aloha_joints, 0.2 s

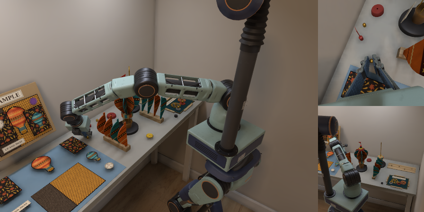R joints -60 73 -17 48 -17 65 106, 537 439 25, 38 -36 -85, -69 -72 -1, 14. Torso joints 377. Base. Camera -421 797 794, 64 -57 -52, -65 -76 3
[-1.053, 1.274, -0.298, 0.842, -0.293, 1.137, 1.857, 0.10, 0.377, 0.000, 0.000, 0.000]

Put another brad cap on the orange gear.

[-1.048, 1.261, -0.293, 0.848, -0.290, 1.141, 1.846, 0.00, 0.377, 0.000, 0.000, 0.000]
